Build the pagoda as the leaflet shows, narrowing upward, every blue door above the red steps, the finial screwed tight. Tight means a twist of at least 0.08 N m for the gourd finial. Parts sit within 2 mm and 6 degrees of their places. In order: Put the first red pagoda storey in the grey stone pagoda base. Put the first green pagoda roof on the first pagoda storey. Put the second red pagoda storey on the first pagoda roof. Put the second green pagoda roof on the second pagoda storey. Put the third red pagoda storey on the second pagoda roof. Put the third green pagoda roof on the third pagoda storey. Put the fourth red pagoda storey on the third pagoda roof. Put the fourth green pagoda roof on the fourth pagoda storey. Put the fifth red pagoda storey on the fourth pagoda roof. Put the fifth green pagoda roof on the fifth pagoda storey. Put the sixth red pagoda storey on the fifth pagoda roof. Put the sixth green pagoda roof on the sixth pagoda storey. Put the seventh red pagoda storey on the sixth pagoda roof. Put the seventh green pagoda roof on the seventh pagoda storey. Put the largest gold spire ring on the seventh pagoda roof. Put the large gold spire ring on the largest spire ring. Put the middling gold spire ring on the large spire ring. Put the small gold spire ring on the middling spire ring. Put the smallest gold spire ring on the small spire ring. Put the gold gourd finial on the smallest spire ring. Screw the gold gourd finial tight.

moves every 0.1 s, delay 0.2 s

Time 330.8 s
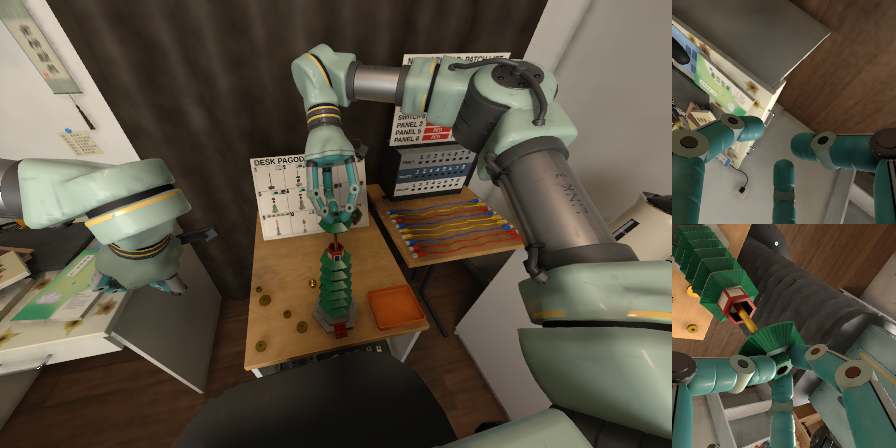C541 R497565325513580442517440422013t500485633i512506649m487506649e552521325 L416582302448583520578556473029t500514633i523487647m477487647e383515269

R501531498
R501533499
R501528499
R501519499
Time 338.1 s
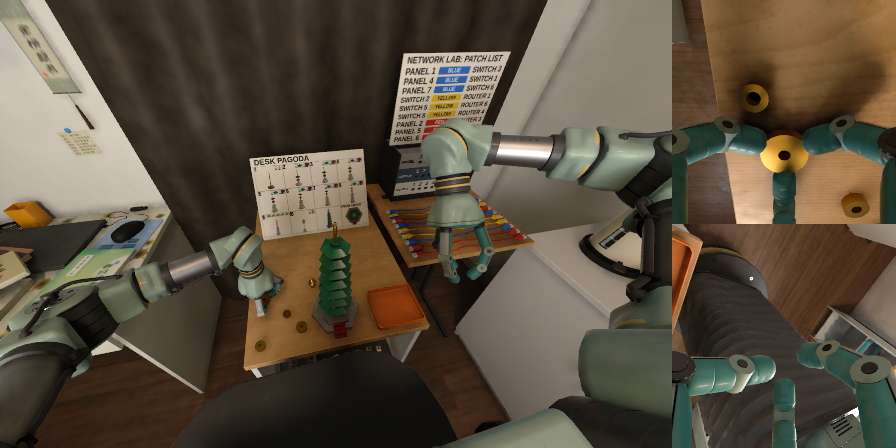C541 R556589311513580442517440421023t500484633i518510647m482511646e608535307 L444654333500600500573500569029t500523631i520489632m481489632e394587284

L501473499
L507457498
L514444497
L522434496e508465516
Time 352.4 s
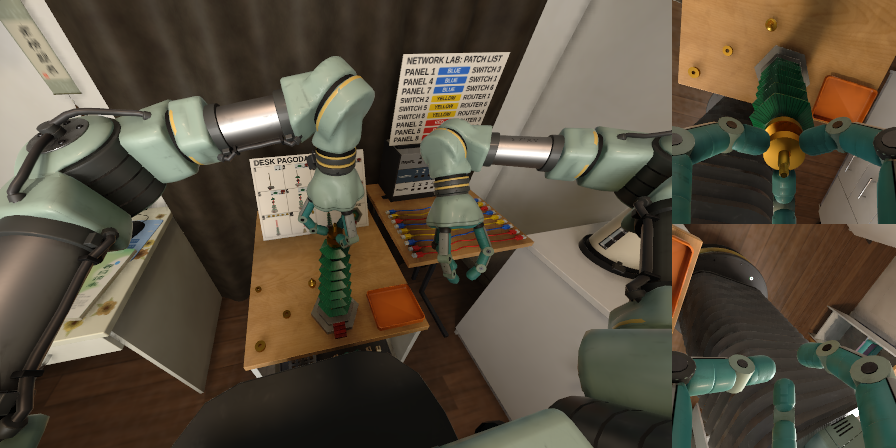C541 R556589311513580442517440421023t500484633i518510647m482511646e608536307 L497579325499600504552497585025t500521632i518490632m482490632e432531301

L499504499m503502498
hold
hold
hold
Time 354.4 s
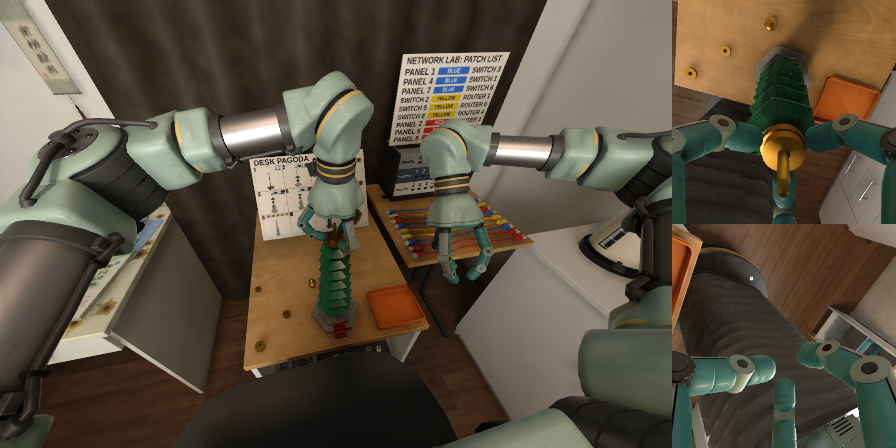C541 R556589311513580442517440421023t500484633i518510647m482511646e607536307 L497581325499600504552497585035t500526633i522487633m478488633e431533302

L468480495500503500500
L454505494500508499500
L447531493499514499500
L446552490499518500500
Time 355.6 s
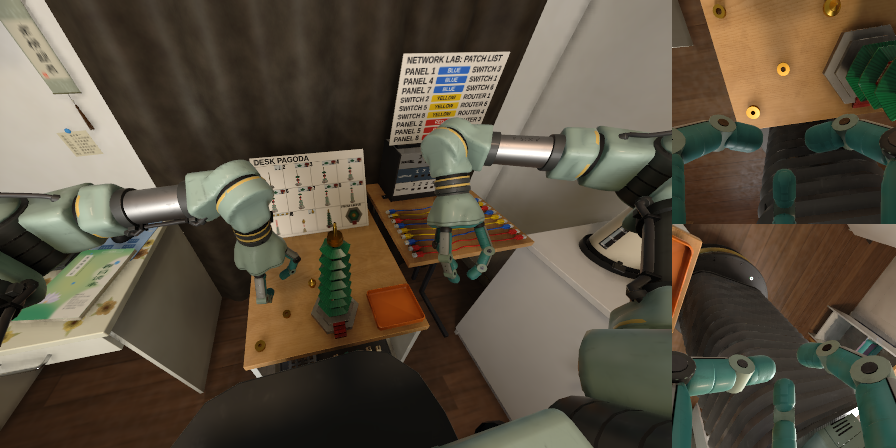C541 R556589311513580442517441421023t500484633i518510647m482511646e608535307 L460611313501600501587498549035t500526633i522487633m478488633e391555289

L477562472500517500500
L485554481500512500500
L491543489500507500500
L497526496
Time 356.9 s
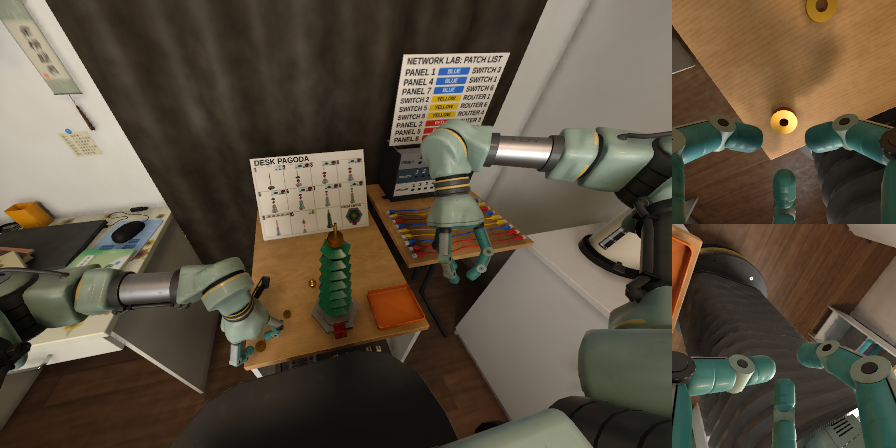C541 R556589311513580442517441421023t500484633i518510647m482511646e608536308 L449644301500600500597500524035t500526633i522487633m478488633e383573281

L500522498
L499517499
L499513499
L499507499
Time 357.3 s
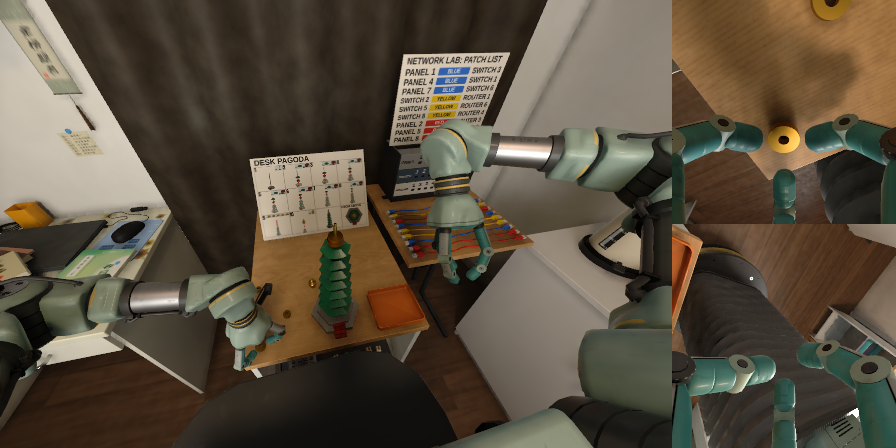C541 R556589311513580442517440421023t500484633i518510647m482511646e608536308 L450651301500600500597500524035t500526633i522487633m478488633e384577280

hold
hold
hold
hold
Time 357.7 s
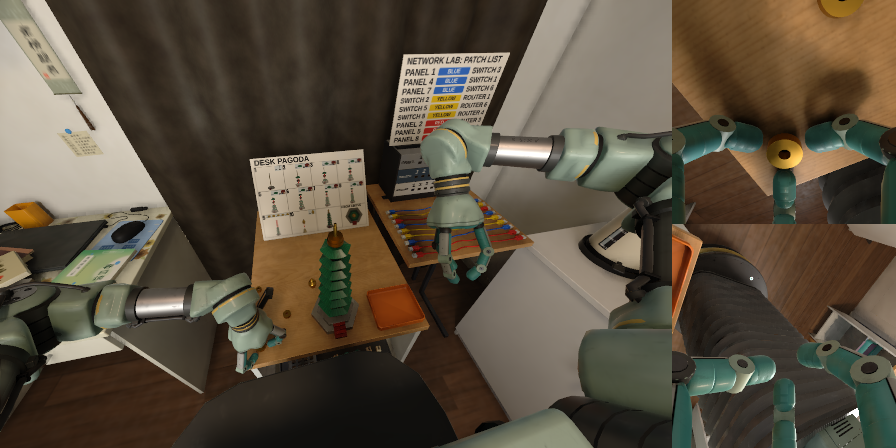C541 R556589311513580442517440421023t500484633i518510647m482511646e608536308 L450655301500600500597500524035t500525632i522487632m478487632e385579280

Lm500499500
L500500500
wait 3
Lt500495500i496502500m504502500
hold
Li496502500m504503500
Lt500497500i496503500m504503500
hold
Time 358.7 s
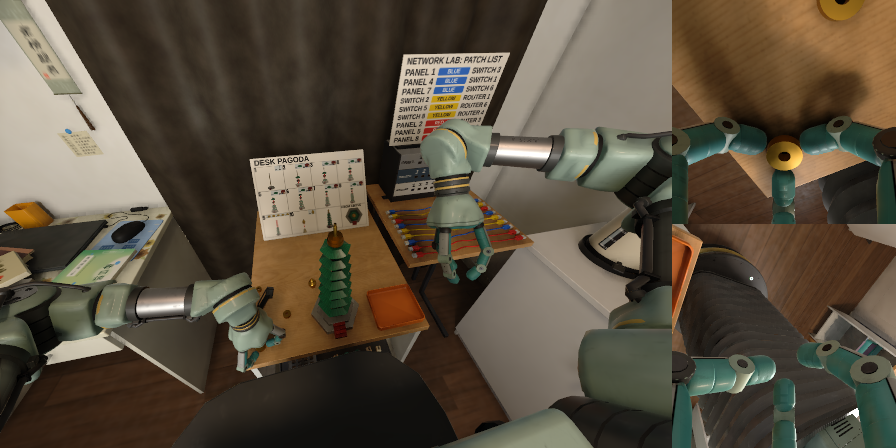C541 R556589311513580442517440421023t500484633i518510647m482511646e608536308 L450655302500600500597500524027t500521632i518489632m481489632e385579280

Lt500497500i496502500m501501500
Lt500501499i499501499m501501499
Lt500499498i496502497m504503497
L500498499
L500495499t500497499i496502498m505502498
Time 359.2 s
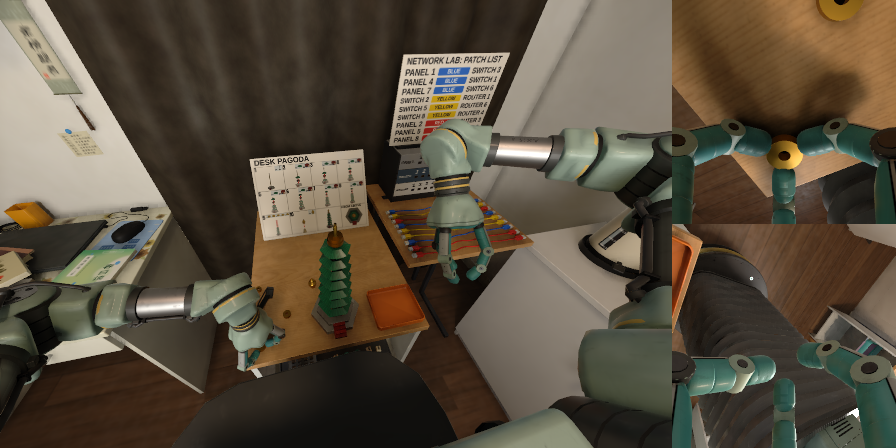C541 R556589311513580442517440421023t500484633i518510647m482511646e608536308 L450655301500600500597500524024t500520632i516491632m483490632e385579280

L500487499
L500478499m504502499
L503464502
L509449506
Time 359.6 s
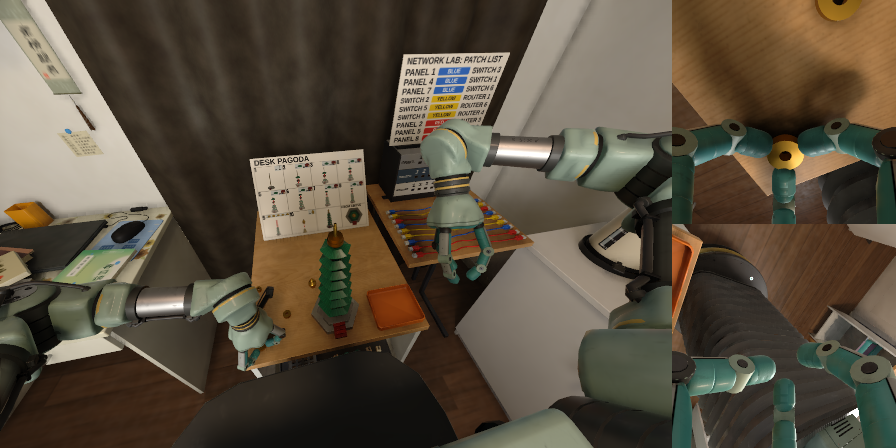C541 R556589311513580442517440421023t500484633i518510647m482511646e608536308 L450654301500600500597500524022t500520632i516491632m484490632e385578280

L517437511500498500500
L523431515500494500500
L526431517500489500500
L528432518500483500500
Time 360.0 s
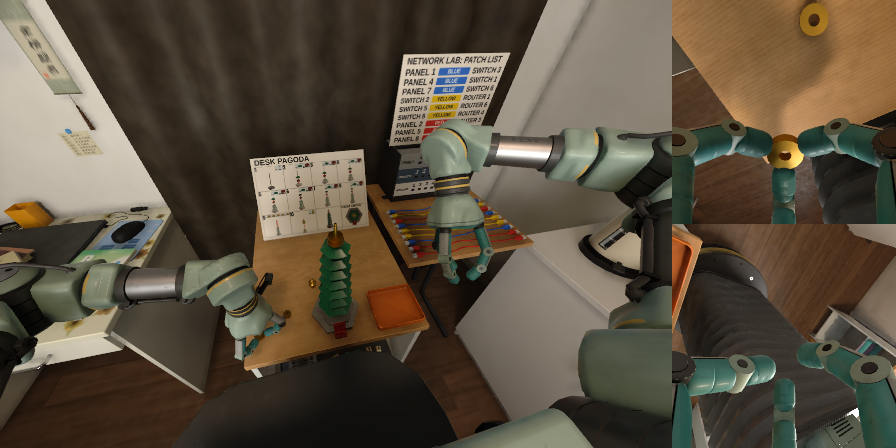C541 R556589311513580442517440421023t500484633i518510647m482511646e608536308 L453636304500600501597500525022t500520632i516491632m484490632e387565285

L528433519500478500500e529465520
L529434519501475500500e532465519
L529434519501475500500m504503498e533465517
L531434520501477500500
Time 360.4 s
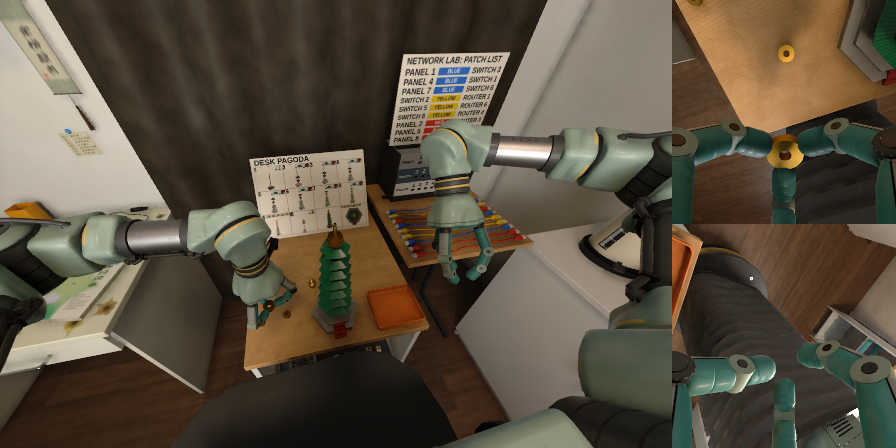C541 R556589311513580442517441421023t500484633i518510647m482511646e608536307 L462613311500600501590500544022t500520632i516491632m484490632e396552292

L532434520501481500500
L533434520501487500500
L534434520501492500500
L536434520
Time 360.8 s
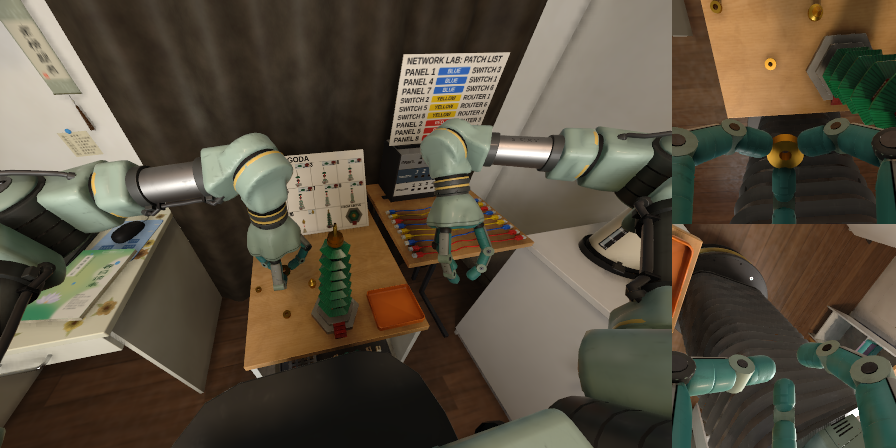C541 R556589311513580442517440421023t500484633i518510647m482511646e608536307 L472594317500600501577499564022t500520632i516491632m484491632e405542296

L540441516500499500500
L545453511
L543474504i497502499m504504497
L533495501
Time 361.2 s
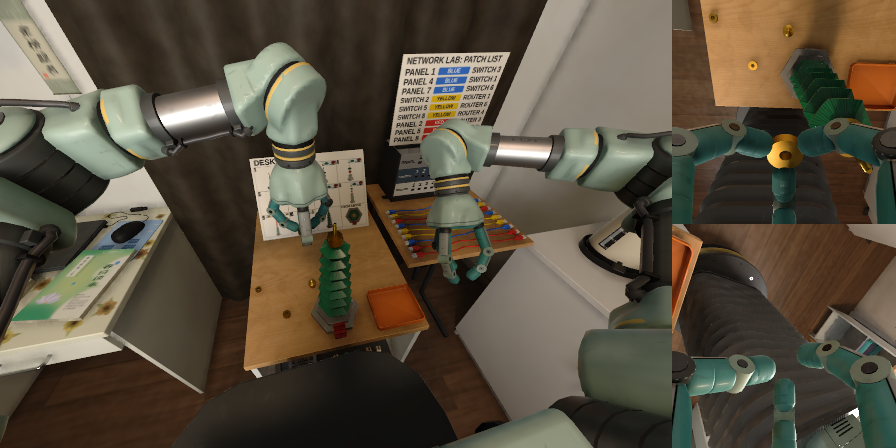C541 R556589311513580442517440421023t500484633i518510647m482511646e608536307 L484572324499600502572499569022t500520632i516491632m484491632e420526297

L518508498e517510506
L506509498e506512505
hold
hold
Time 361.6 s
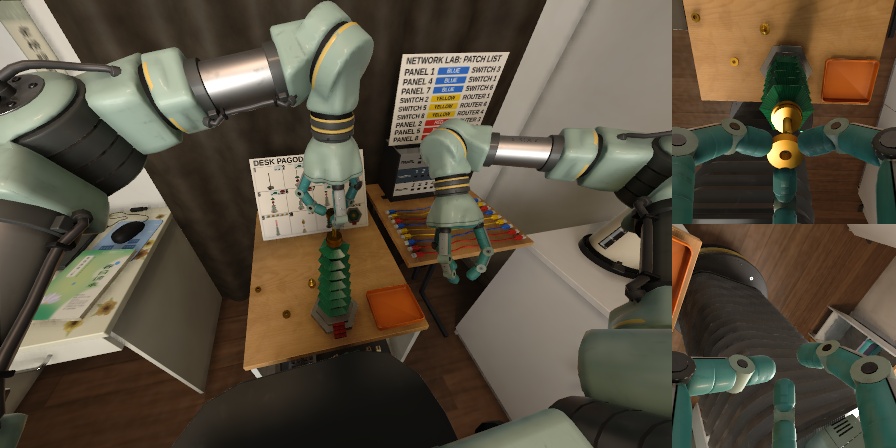C541 R556589311513580442517441421023t500484633i518510647m482511646e607536308 L496568326499600501572500569022t500520632i516491632m483491632e433523299

hold
hold
hold
L499501498500500499500
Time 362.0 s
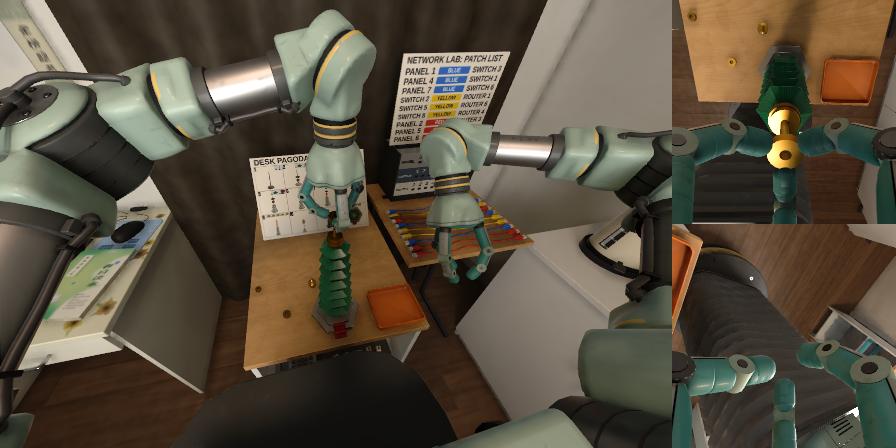C541 R556589311513580442517441421023t500484633i518510647m482511646e608535307 L497568325499600502572499569022t500520632i516491632m483491632e433523299

L499503498501500498500
L498506498501500497500
L499509497
L499512498
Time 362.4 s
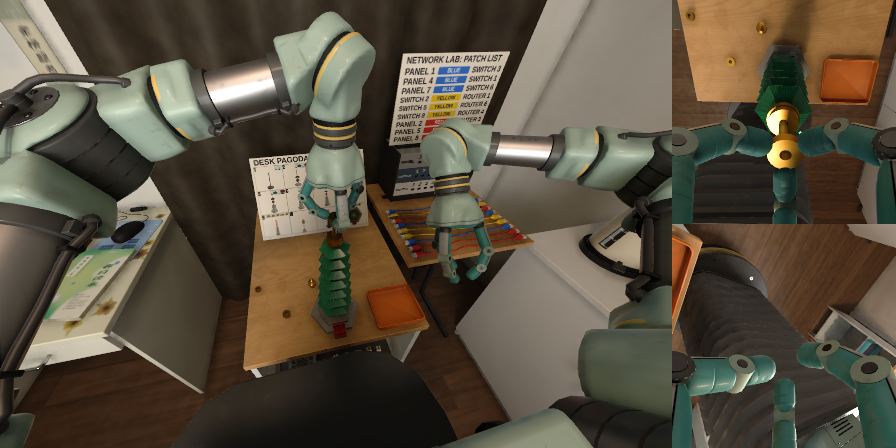C541 R556589311513580442517440421023t500484633i518510647m482511646e607535307 L497569325500600502572498569022t500520632i516491632m483491632e432524299

L499516498
L499517499
L499516498
L499513498
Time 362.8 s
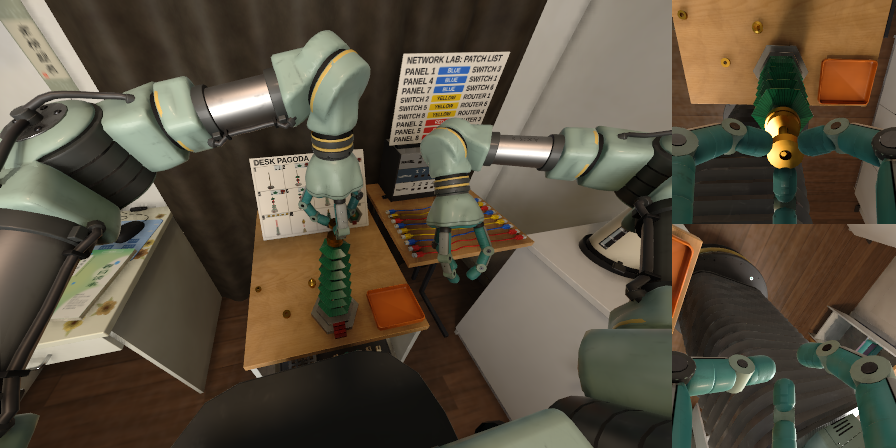C541 R556589311513580442517440421023t500484633i518510647m482511646e608535307 L497573325502600503572497569022t500520632i516491632m483491632e431527300

L499509498
L499505499
hold
hold
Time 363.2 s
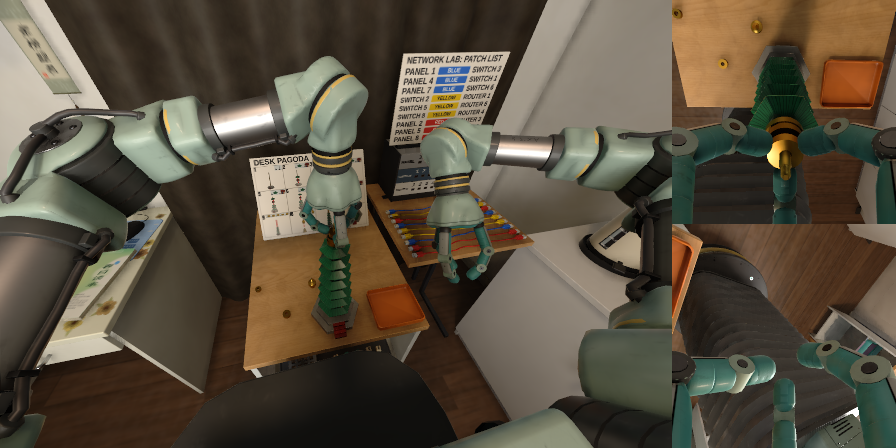C541 R556589311513580442517440421023t500484633i518510647m482511646e608535307 L497578325502600503572497569022t500520632i516491632m483491632e430531301

hold
Lt500499499i498501499m502501499
Lt500499500i499500500m501500500
Lt500501500i501499500m499499500
Lt500503500i503499500m497499500
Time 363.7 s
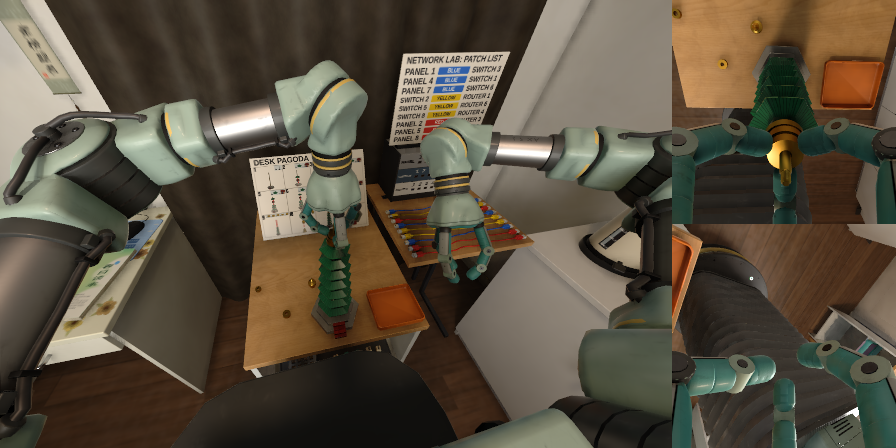C541 R556589311513580442517441421023t500484633i518510647m482511646e608535308 L497579325502600503572497569022t500520632i516491632m483491632e430531301

Lt500504500i503498500m497499500
hold
Lt500501500i502498500m498499500
Lm499499500
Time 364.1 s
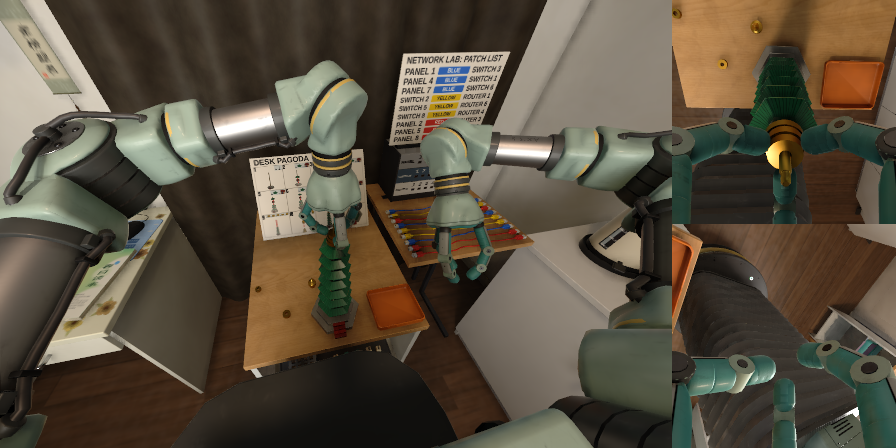C541 R556589311513580442517440421023t500484633i518510647m482511646e607535307 L497579325502600503572497569028t500523632i518490632m481490632e430531301

Lm499499500
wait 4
L499498498
hold
hold
L499487498
L497476497
L485466494
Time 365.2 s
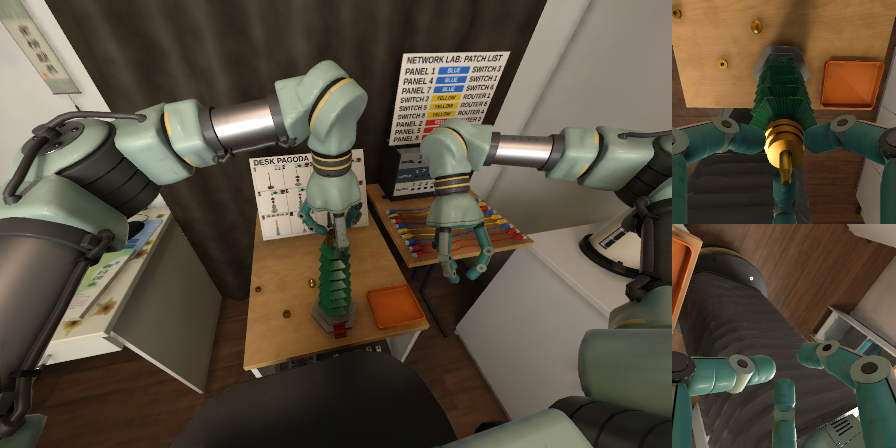C541 R556589311513580442517440421023t500484633i518510647m482511646e607535307 L497579325502600503572497569032t500524632i520488632m479489632e430531301

L469469490500501500500
L451488487500503500500
L440513485499504500500e444516490
L440539486499506500500
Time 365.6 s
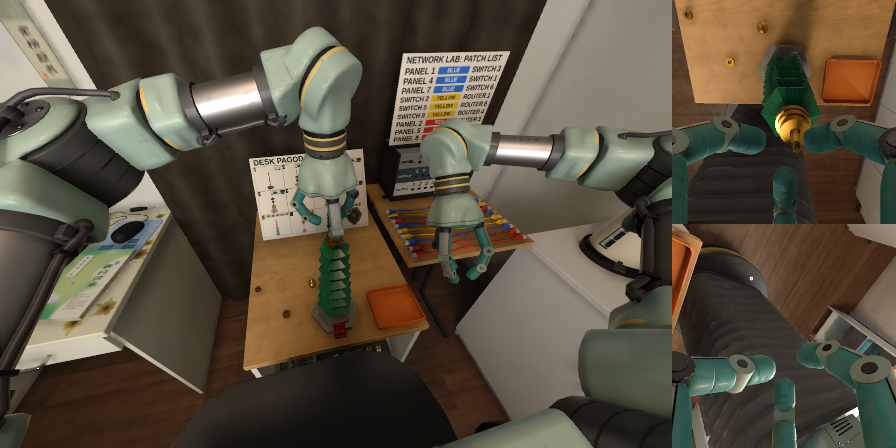C541 R556589311513580442517441421023t500484633i518510647m482511646e607535307 L491569323502600503573497569032t500524632i520488632m479489632e422524297

L448555489499507501500
L461566494499508501500
L471571498499508501500
L480574501499508501500
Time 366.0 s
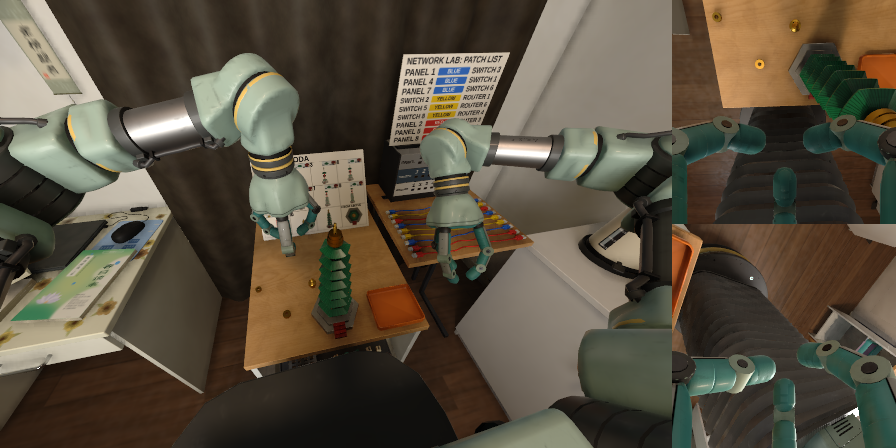C541 R556589311513580442517440421023t500484633i518510647m482511646e608536308 L472582320502600502577497563032t500524632i520488632m479489632e405537294

L485576503499508501500
Re498501502 L489577504499508501500e494552500
L491577504500507501500e498554499
L493574504500507501500e500550498
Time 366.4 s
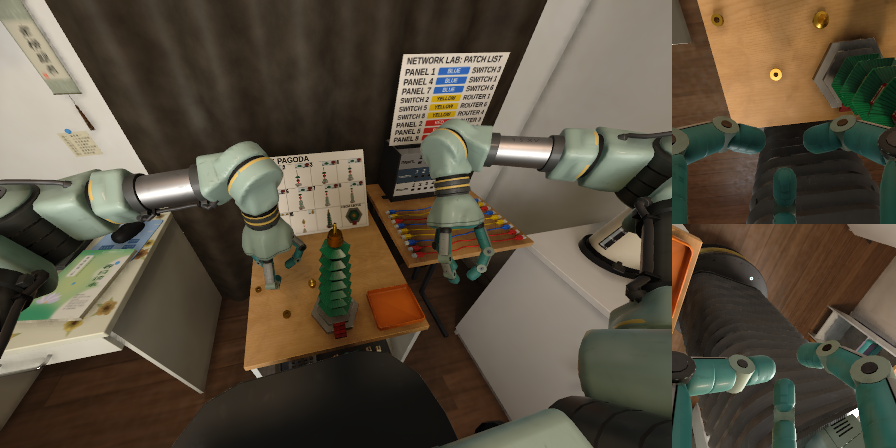C541 R556589311513580442517441421023t500484633i518510647m482511646e608536307 L466604320501600501582499557032t500524632i520488632m479489632e400549294

L495569503500505500500
L496557502500504500500
L498544500
L499525499
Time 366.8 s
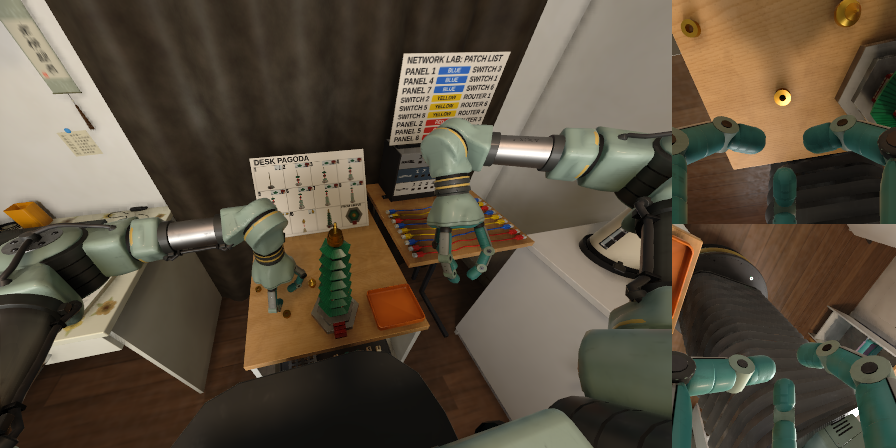C541 R556589311513580442517441421023t500484633i518510647m482511646e608536307 L463633322500600499587500549032t500524632i520488632m479489632e399568293

hold
L499502499501500500500
L499499498
hold
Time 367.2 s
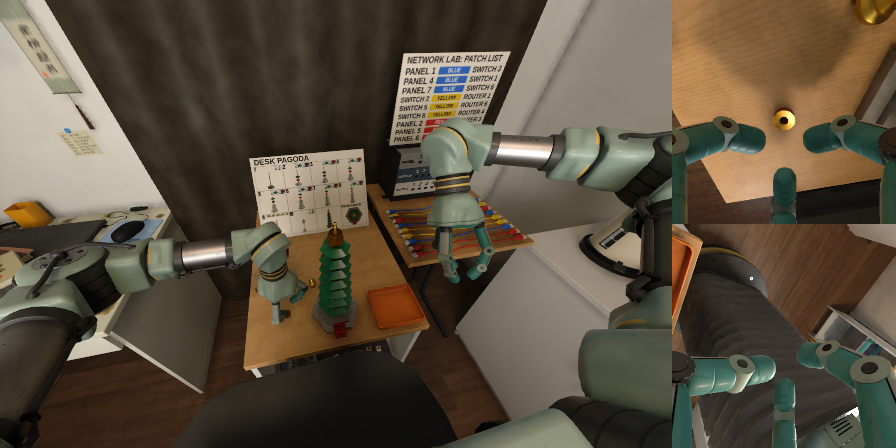C541 R556589311513580442517441421023t500484633i518510647m482511646e608536307 L463642322500600499588500548032t500524632i520488632m479489632e400572292

hold
L500503499
L500508500
L500516500
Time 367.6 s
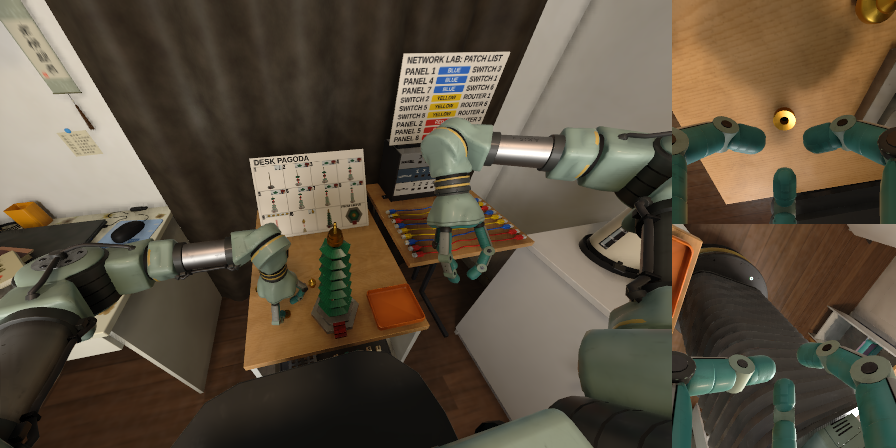C541 R556589311513580442517441421023t500484633i518510647m482511646e608536307 L463642322500600500588500548032t500524632i520488632m479489632e400573292

L499521500
L499523499
L499522499
L499517499
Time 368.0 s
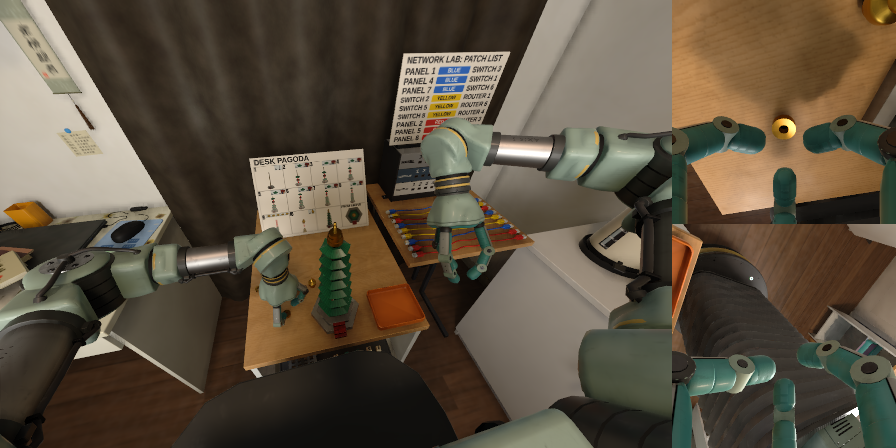C541 R556589311513580442517441421023t500484633i518510647m482511646e608536307 L463646322500600500588500548032t500524632i520488632m479489632e400575292

L500513499
hold
L500502499
hold
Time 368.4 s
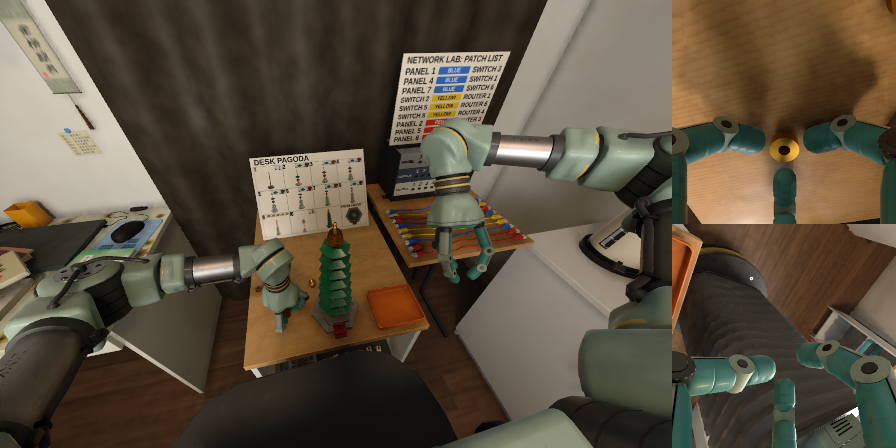C541 R556589311513580442517440421023t500484633i518510647m482511646e608536307 L463653322500600500588500548032t500524632i520488632m479489632e401580291

hold
Lt500495500i496502500m504502500
hold
Lt500495500i496502500m504502500
L499499499t500497500i496502500m504502500
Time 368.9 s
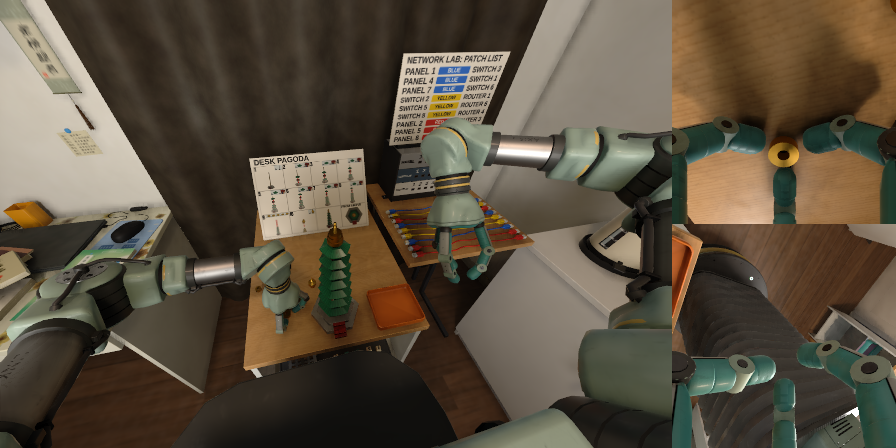C541 R556589311513580442517441421023t500484633i518510647m482511646e608536307 L463654322500600500588500548030t500523632i520489632m480489632e401580291

Lt500497500i496502500m504502500
Lt500497500i496503500m504502500
Lt500501500i499501500m501500500
Lt500499498i497502497m504502497
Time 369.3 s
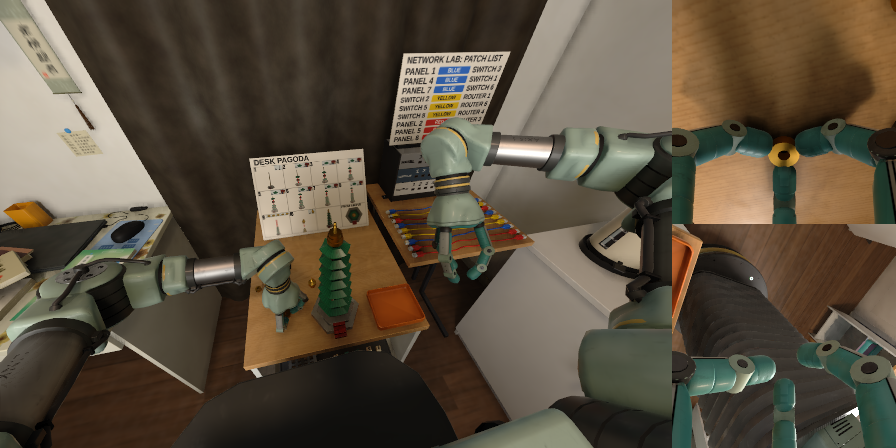C541 R556589311513580442517441421023t500484633i518510647m482511646e608536308 L463654322500600500588500548018t500517633i514491633m485492633e401580291

Lt500498498i496502497
Lt500496498i495503497m505502497
hold
Li496502498
hold
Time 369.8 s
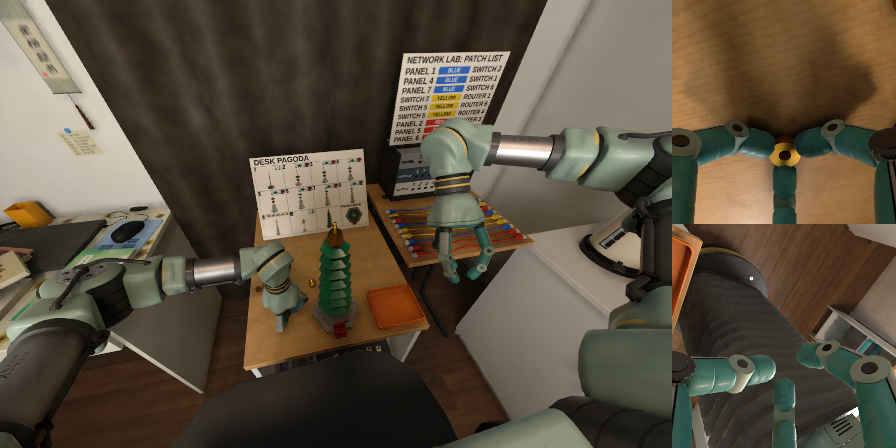C541 R556589311513580442517440421023t500484633i518510647m482511646e608536307 L463654322500600500588500548017t500517632i514492632m485492632e401580291

Lm504503498
hold
hold
L500496499
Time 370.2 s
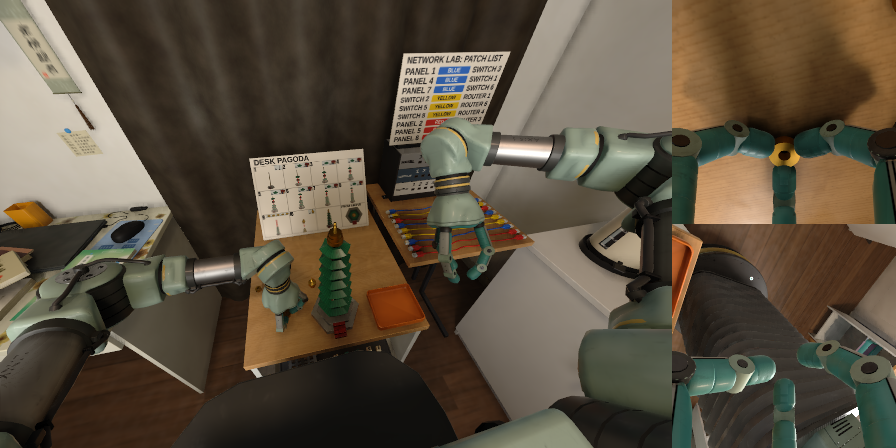C541 R556589311513580442517441421023t500484633i518510647m482511646e608536307 L463654322500600500588500548017t500517632i514492632m485492632e401580291

L500491499
L500480499
L500468499
L503450500
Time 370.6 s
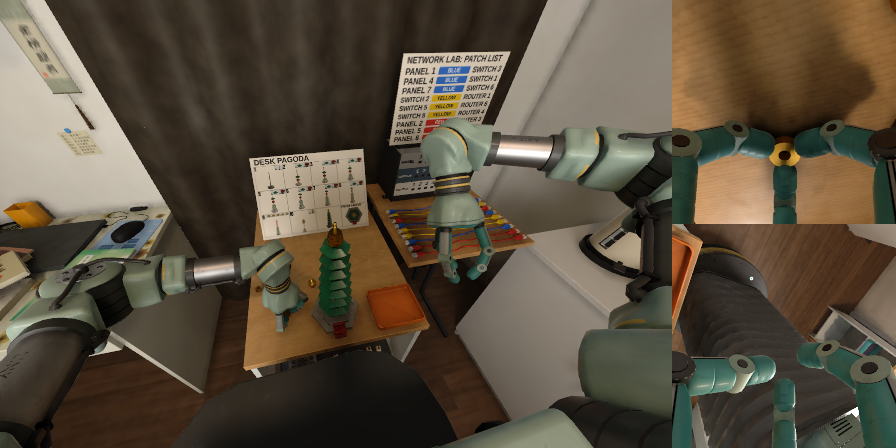C541 R556589311513580442517440421023t500484633i518510647m482511646e608536307 L463653322500600500588500548017t500517632i514492632m485492632e401579291

L506435499
L510424500500498500500e503456509
L512419499500497500500
L514419499500495500500
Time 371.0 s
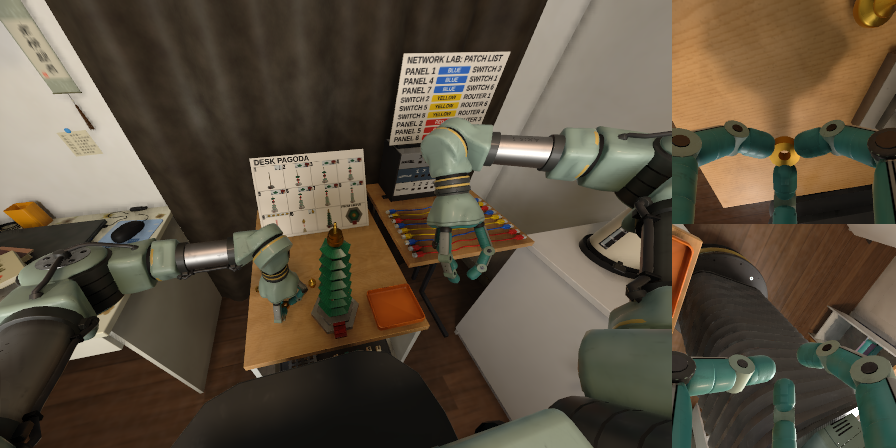C541 R556589311513580442517440421023t500484633i518510647m482511646e608536307 L464636323500600500588500548017t500517632i514492632m485492632e401566294

L515419500500493500500
L516419500500492500500
L516419500501491499500
L518419500501491500500
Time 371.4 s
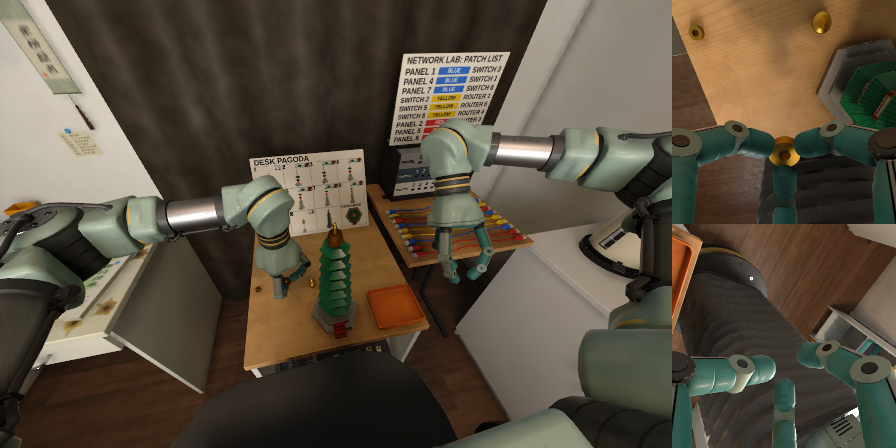C541 R556589311513580442517440421023t500484633i518510647m482511646e608536307 L469609323500600501584500554017t500517632i514492632m485492632e404549296

L521421500501491500500
L527422501501492500500e533450500
L533428501501492500500
L544446502501493500500
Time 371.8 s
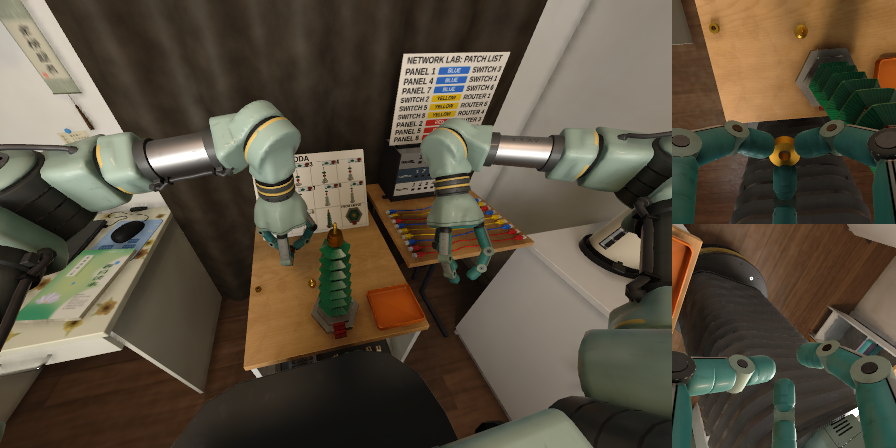C541 R556589311513580442517440421023t500484633i518510647m482511646e608536307 L474586323500600502579499561017t500517632i514492632m485492632e410535296

L552468502500494500500
L547493502
L533507502
L515510501
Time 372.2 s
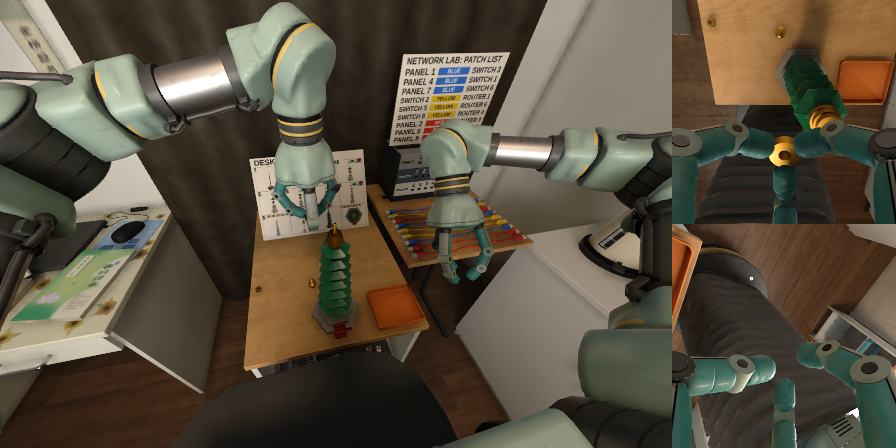C541 R556589311513580442517441421023t500484633i518510647m482511646e608536308 L488566325500600502574499568017t500517632i514492632m485492632e425522297

L504506499
hold
hold
hold
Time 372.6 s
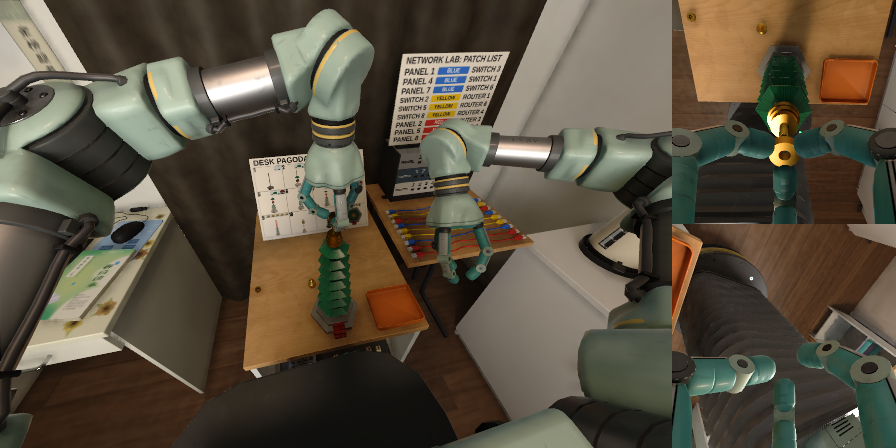C541 R556589311513580442517440422023t500484633i518510647m482511646e607536307 L497568325500600502573499569017t500517632i514492632m485492632e432523299

hold
hold
L499501499500500499500
L499502499500500498500
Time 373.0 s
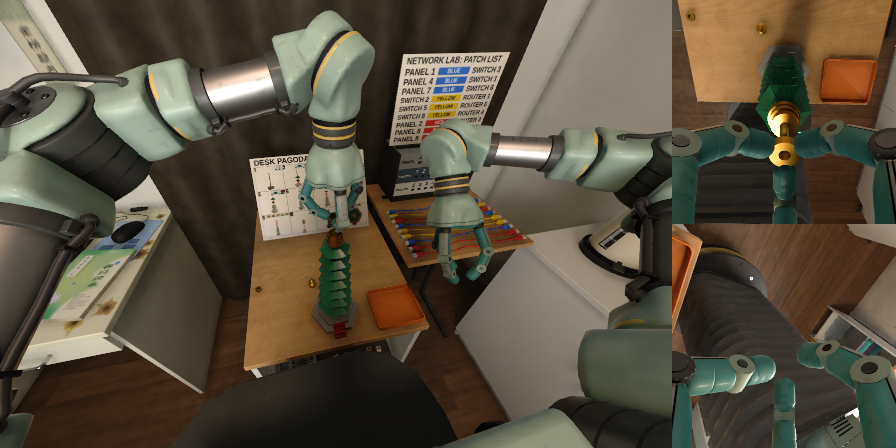C541 R556589311513580442517441421023t500484633i518510647m482511646e607536308 L497568325500600502573499569017t500517632i514492632m485492632e432523299

L499505499500500497500
L499507498
L499511498
L499513498
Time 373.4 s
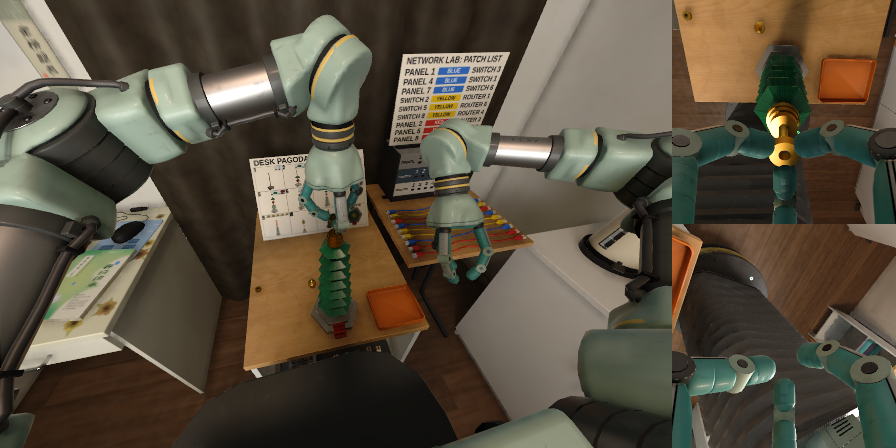C541 R556589311513580442517441421023t500484633i518510647m482511646e608536308 L497570325502600502573497569017t500517632i514492632m485492632e431525299

L499513499
L499511499
L499509499
L499508498
